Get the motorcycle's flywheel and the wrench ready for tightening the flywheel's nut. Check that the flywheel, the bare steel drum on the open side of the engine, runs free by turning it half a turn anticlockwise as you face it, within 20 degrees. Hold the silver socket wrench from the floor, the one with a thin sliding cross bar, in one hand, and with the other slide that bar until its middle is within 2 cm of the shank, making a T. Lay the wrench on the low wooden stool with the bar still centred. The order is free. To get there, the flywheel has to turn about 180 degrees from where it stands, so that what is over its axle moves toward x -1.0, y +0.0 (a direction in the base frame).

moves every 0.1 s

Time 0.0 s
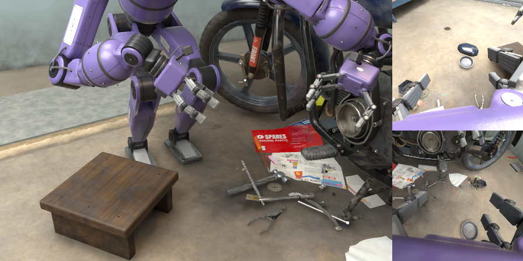C529 R511624518580559490495490401128e399621569 L589624501441557443423480560128e553547538

R500500500500500500497 L500500500500500500482
R498502501502501500500 L496504503503498501500
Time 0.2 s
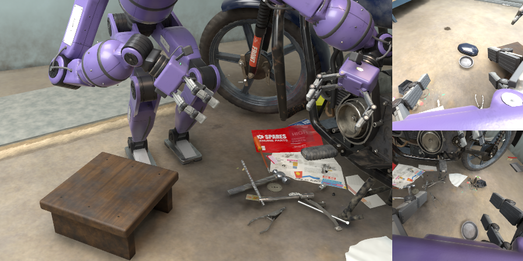C529 R511624518580559490495491401128e399621569 L589624501441557443422479560128e553547538

R495506504504502501490 L489510509507494503464
R491511507507504502500 L480517516512488505500
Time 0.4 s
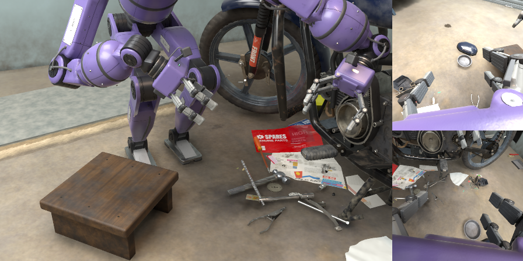C529 R510626519580560491493495400121e398621570 L586627504443559443420473553104e550547538

R488515510510506503486 L472524523517484507461
R486516512512507503500 L467528528520483508500
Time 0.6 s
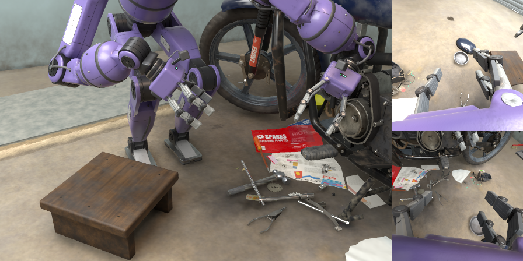C529 R507629521578563492488503401112e397621573 L579633509447564445415462537075e544546536

R485516513513507503493 L466529530521482508478
R485517514513507503500 L467528531520482508500e467507497
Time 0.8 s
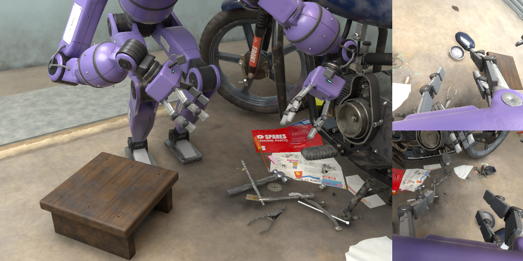C529 R503633524576565494482512402106e396621577 L571639516450569447414452518060e537547535

R486517514512506503493 L468527531520482509487e465514499
R486516514512506503500 L474528530519481509500e472518502
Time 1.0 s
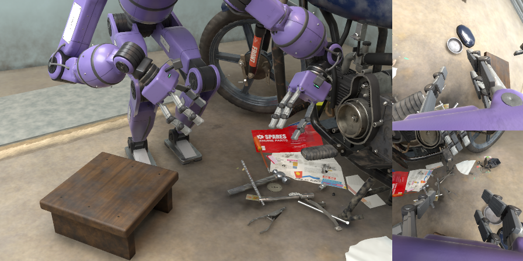C529 R500637527574567497477521405099e394621581 L565645522452573451417445499054e530550535

R486515514513507503493 L483529528518480508500
R486515514513507504500 L492530526517479508500e494515503
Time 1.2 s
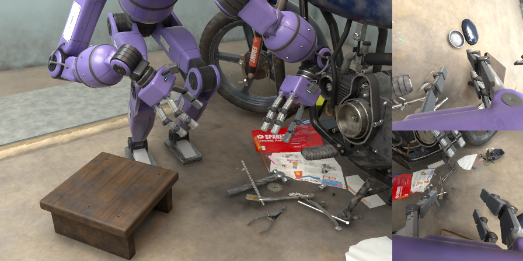C529 R497640530572569500472530409093e393621585 L562652528456576453422441478054e526553535

R486515515512506504493 L499532524516478508500e496522505
R486515515512506503500 L502532524516477508500e494528507
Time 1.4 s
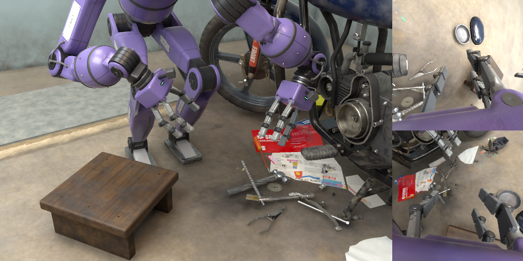C529 R494643534571571503466537413087e392621588 L562659534458579455431440458054e525558536

R487514515512507503493 L503531524515477508500e494528508
R487514515512507503500 L502531525515477507500e491531511
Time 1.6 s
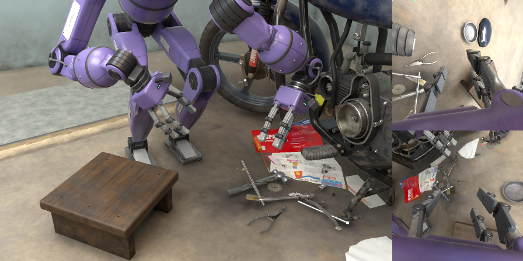C529 R491646537569572505461544419080e391620592 L562666539461582458444442440054e524564538

R487513516512506503493 L502531526516476507500e486535514
R487513516513506503500 L501531527516476507500e485536516
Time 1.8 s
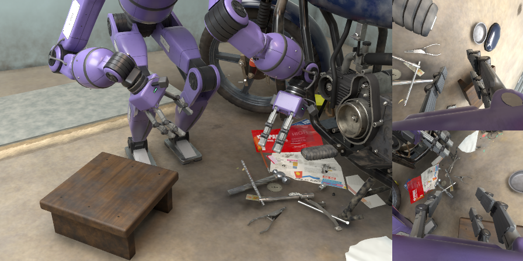C529 R488649541568573509456550426074e390620595 L562673545464585461460448425054e521572541

R487512516513507504493 L500532528515477506500e489532516
R487511516512507504500 L503537526515478502500e492524513
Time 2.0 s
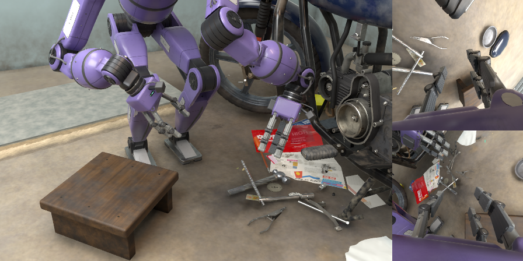C529 R485652544566574513450556434067e390619598 L563680551466587465476456414054e518579544

R487511517512506503496 L509543523516479497500e489523515
R490510514511505502500 L514547520517482492500e485523516
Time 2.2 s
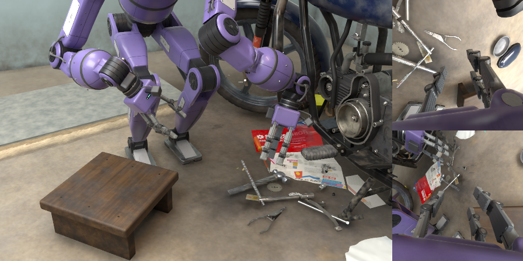C529 R482654548566574516446561441064e389618602 L565690556474592472489468406054e517584548

R492507511508504502500 L518547518518486487500
R495504506505503502500 L520546518518487484500
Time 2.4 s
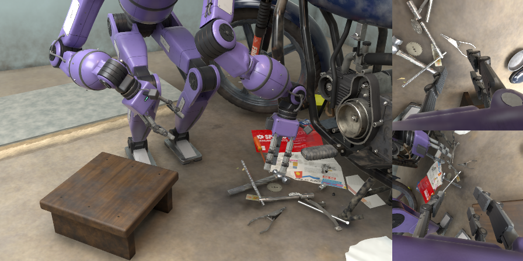C529 R481655549565574518444562445064e388618604 L568698559482596480494479402054e514589551

L521544520519487482500
R500501501 L518537520517489484500
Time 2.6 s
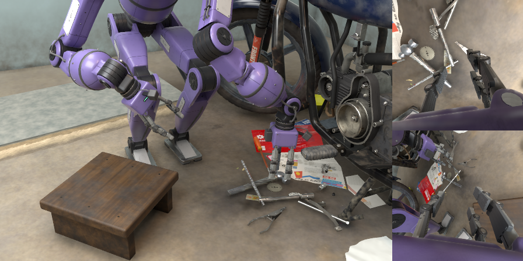C529 R481656550565574518443563447064e388618604 L573710565499600496505496400054e513592553

L514526515513492487500e494513511
L509514509508495492500e494510510
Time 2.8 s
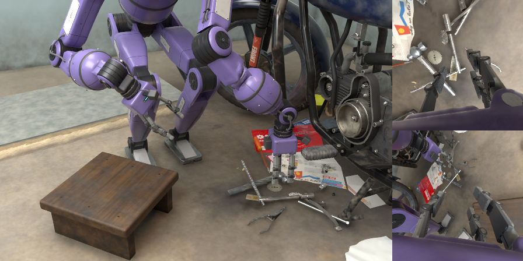C529 R481656550565574518443563447064e388618604 L576715568506600505510504401054e512595555

L503505503
L501500500
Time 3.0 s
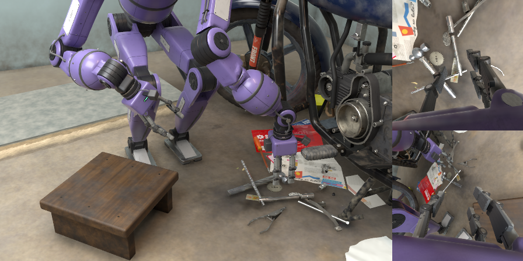C529 R481656550565574518443563447064e388618604 L576716568508600506511505401054e511596557

hold
L500500500500500500478
L501505500
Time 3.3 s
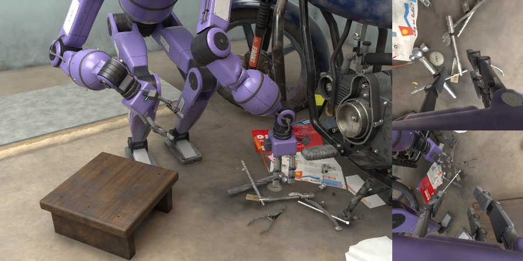C529 R481656550565574518443563447064e388618604 L576716568508600506511505401054e511596557

L503514501
L505524503e510517513
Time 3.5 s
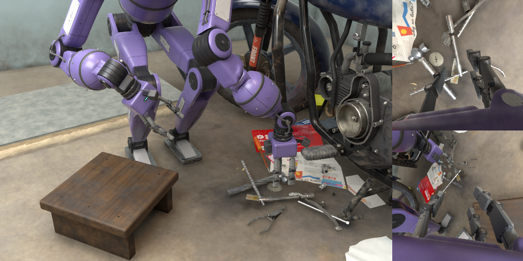C529 R481656550565574518443563447064e388618604 L577718568508599507511506401054e513597558

L506533503e512525521
L505536504
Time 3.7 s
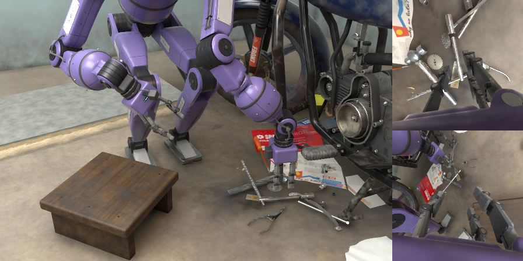C529 R481656550565574518443563447064e388618604 L578725569507599507511506401032e516603562

L505534503e515523524
L505528502499500499500e513520523
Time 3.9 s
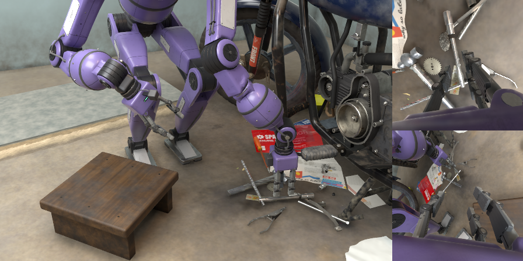C529 R481656550565574518443563447064e388618604 L579733570508599507511506401032e519608567

L502522502
L501516500
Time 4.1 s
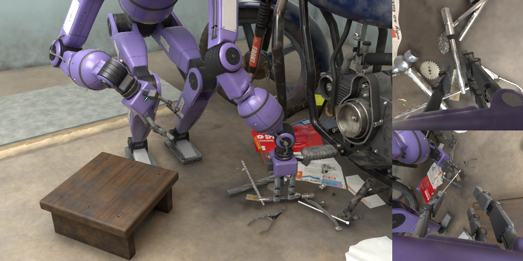C529 R481656550565574518443563447064e388618604 L580738570508599507511506401032e522611571

L501511501
L501506501
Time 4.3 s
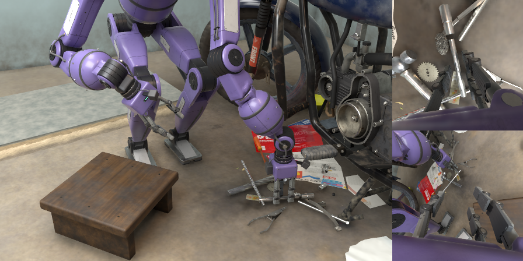C529 R481656550565574518443563447064e388618604 L580741571508599507511506401032e524612573

hold
L500501500
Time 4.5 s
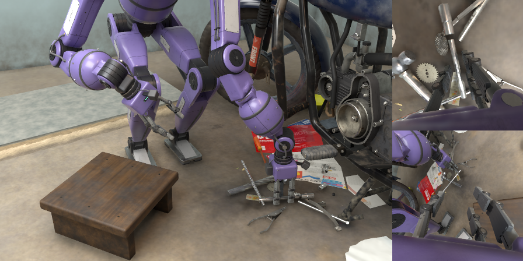C529 R481656550565574518443563447064e388618604 L580741571508599506511505401032e525613573

L500500500500500500468
L500500500
hold
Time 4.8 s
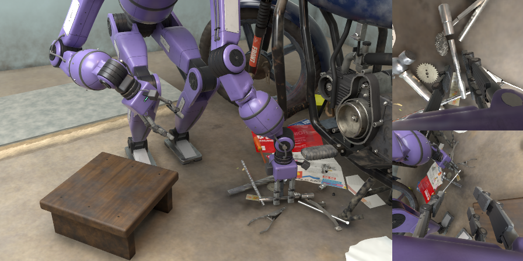C529 R481656550565574518443563447064e388618604 L580741570508599506511505401032e525613573

hold
hold
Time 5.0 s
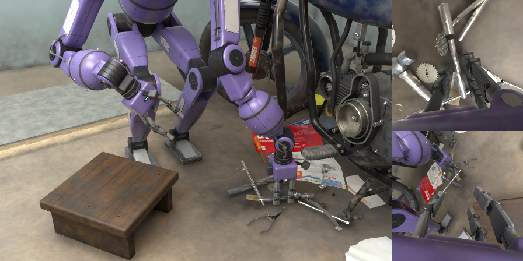C529 R481656550565574518443563447064e388618604 L580741570508599506511505401027e525613573

hold
hold
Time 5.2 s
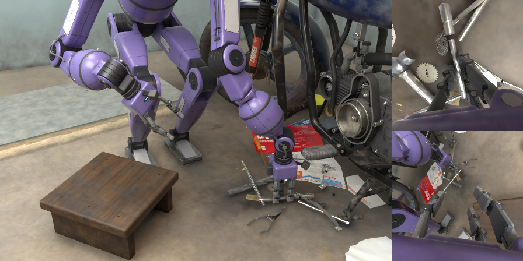C529 R481656550565574518443563447064e388618604 L580741570508599506511505401015e525613573

hold
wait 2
L500492500
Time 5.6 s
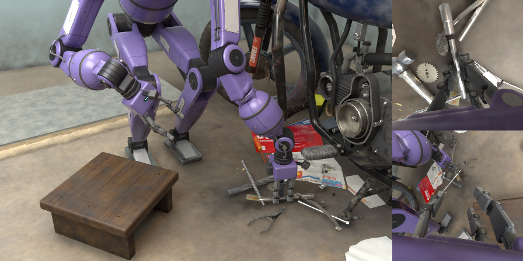C529 R481656550565574518443563447064e388618604 L580741571508599506511505401015e525613573

L500484501
L498474501500500501500
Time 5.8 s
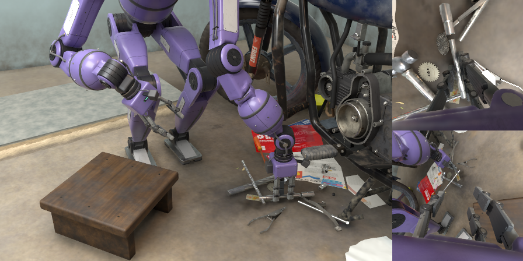C529 R481656550565574518443563447064e388618604 L580738571509599506511505401015e522611572

L495465500499500502500
L486464494497499506500
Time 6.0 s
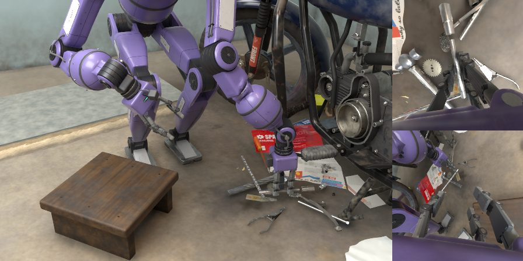C529 R481656550565574519443563447064e388618604 L579733571508600505511504401015e517608568

L477468489494498511500
R501501501 L471472484492498514500
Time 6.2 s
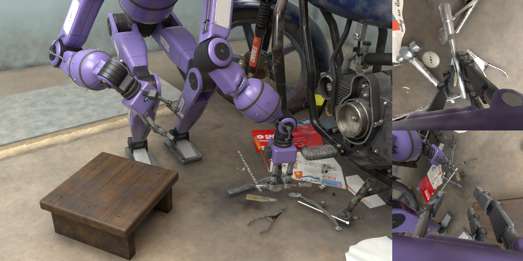C529 R481656550565574519443563447064e388618604 L574724568500600499513499401015e513605565

R503502504500500500497 L468475482490498515500e495486487
R504503507 L467475479490498515500e498486487
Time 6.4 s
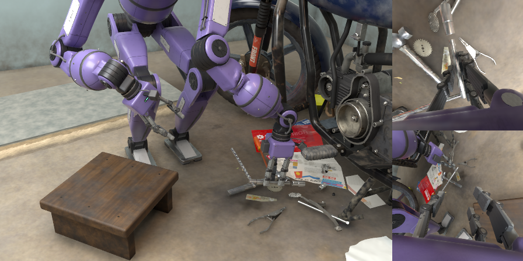C529 R481656551565574519443563447064e389618605 L567718564489599491514493401015e511602562

R505503508 L469474479490498516500e500488488
R506503508 L471472477490498516500e502489488
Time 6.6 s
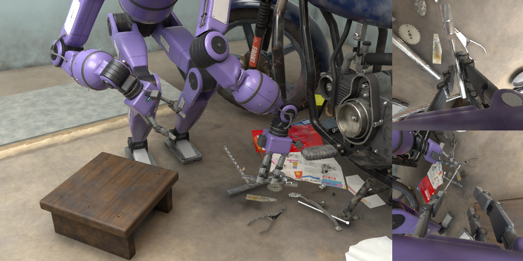C529 R482657553565574519443563447064e389618606 L561713560479596483517486402015e510599560

R506504508500500500493 L472472475489498516500e504489489
R506504509 L474470472489498516500
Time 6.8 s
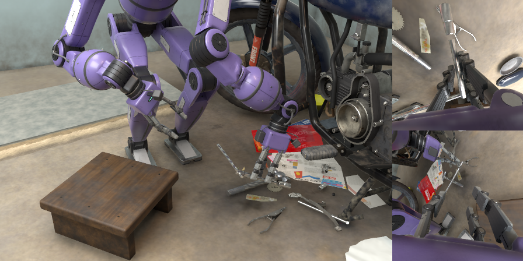C529 R484658554565574518443563447057e390618608 L554707554469591474521480404015e510596557

R505504509500500501500 L476469472490498516500
R505504509 L479468471490498517500
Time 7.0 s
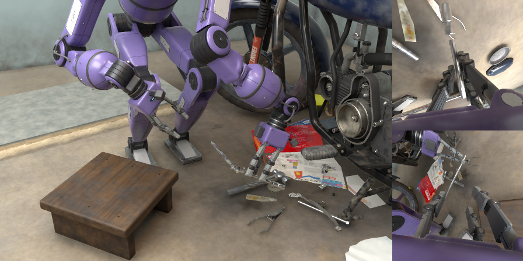C529 R485659556564574518443562447057e391618609 L549700548460585467525475406015e511593555

R506503509499500500495 L480466470489498517500
R506503508 L481464471489498516500
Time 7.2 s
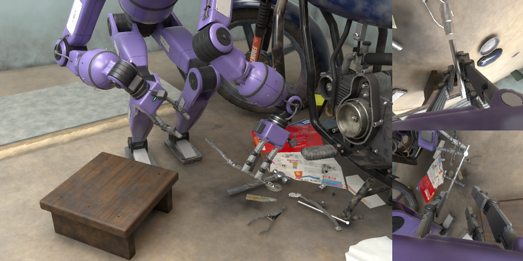C529 R486660558564575518443562446052e391618611 L545693542450576459529470409015e513591553

R505503509 L483464473490498515500
R504503507 L487469479492498513500
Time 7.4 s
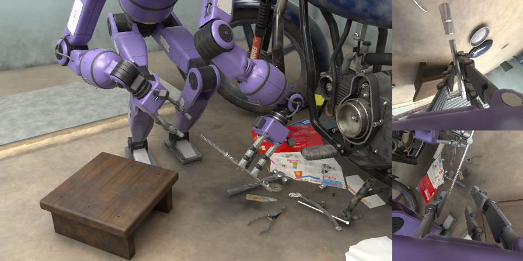C529 R487660560564575518443562446052e392618612 L541685535443567452534466412015e514588551

R503502505 L492477486494499510500
R502501502500500501500 L496488493
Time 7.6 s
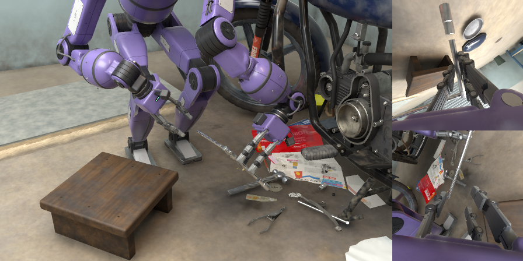C529 R488661561564575518443562446052e392618613 L539679532439560448538465414015e515587549

L499496498499500502500
R500500500
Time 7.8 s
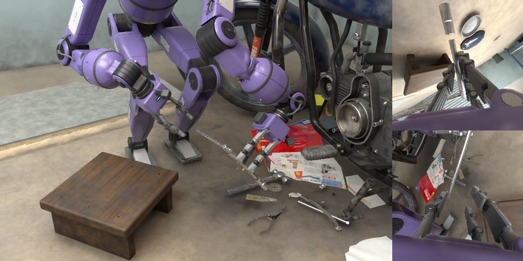C529 R488661561564575518442561446052e392618613 L539679531439559448538464415015e515586549

hold
R501501501500501500497
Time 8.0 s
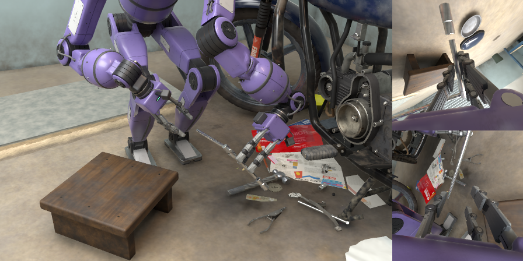C529 R488661561564575518442561446052e392618613 L539679532439559447538464415015e515587549

R506504503500502500500e508502509 L500500500501500501500
R512507507500504500491
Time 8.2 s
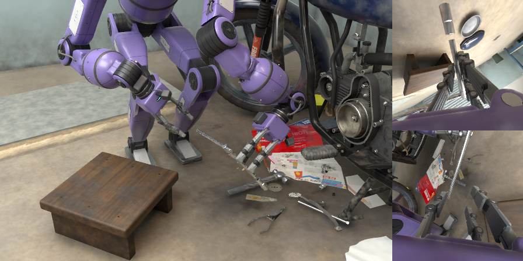C529 R489662562564575517442562447052e394619615 L539679531439559448538464415015e515587549

R519512511500506501500
R523515514500507502500
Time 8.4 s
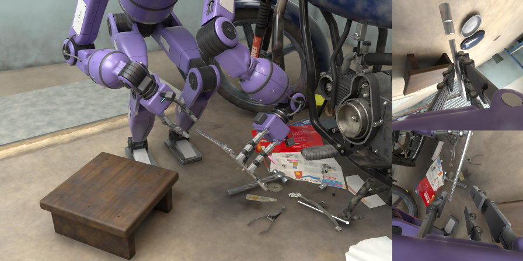C529 R493664564564575514439561450044e397619618 L539679531438559448538465415015e515587549

R516510509500505501500e504500505
Re485498486 L500499500500500501500
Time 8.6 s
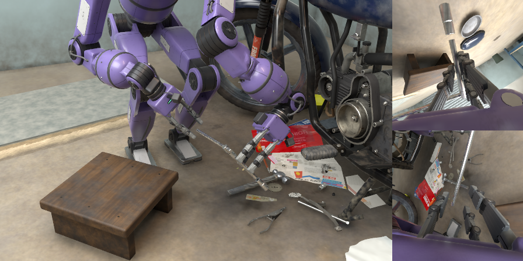C529 R497667567564576512436561453043e399619620 L539679531438559448538465415015e515587549

Re476497476
Re477496474
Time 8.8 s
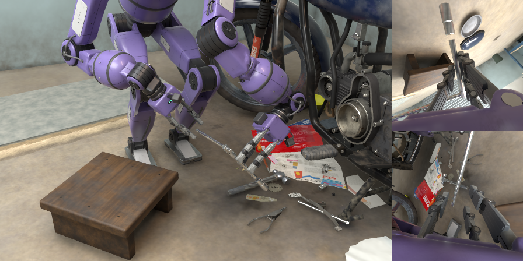C529 R497667567564576511436561453043e394619615 L539679531438559448538464415015e515587549

R500500501500500500497e479495474
R506505503500501500500e488498479
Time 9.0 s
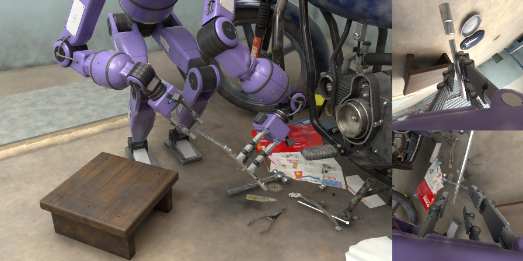C529 R497667567564576511436560453043e390618610 L539679531438559448538464415015e515587549

R513512505500502500500e503503492
R516516505501502500500e512506501
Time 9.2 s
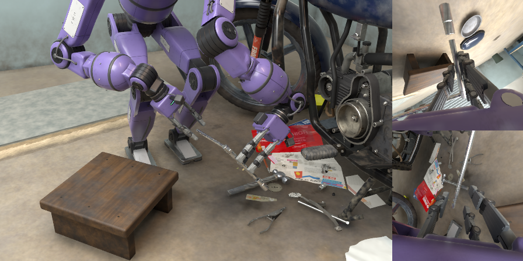C529 R500670568564576510435560454043e390618607 L539679531438559448538465415015e515587549

R515515503
R510513502
